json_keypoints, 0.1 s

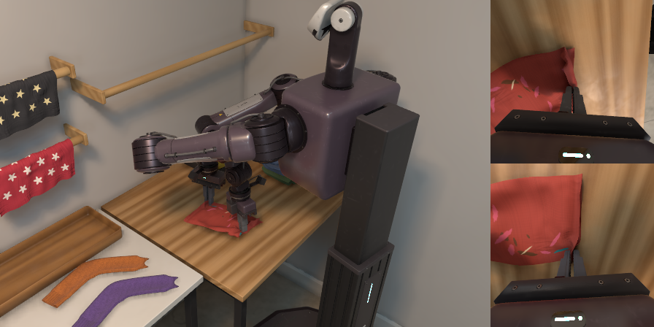R 443 132 814, -5 3 -100, 91 41 -3, 5. L 250 135 821, -11 -4 -99, -99 13 10, 2. Base. Camera -626 895 1822, 63 -55 -54, -64 -77 3
{"right": {"points": [448.9, 128.6, 934.1, 431.5, 127.2, 814.7, 454.7, 137.5, 813.9]}, "left": {"points": [262.5, 139.2, 939.7, 238.7, 136.2, 821.7, 260.5, 133.2, 819.4]}, "base": [0.0, 0.0, 0.000]}

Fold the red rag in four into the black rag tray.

{"right": {"points": [448.5, 128.1, 930.3, 430.3, 126.4, 810.9, 454.8, 137.3, 810.0]}, "left": {"points": [261.6, 139.5, 939.2, 236.1, 136.7, 821.3, 261.1, 133.2, 818.7]}, "base": [0.0, -0.1, 0.000]}
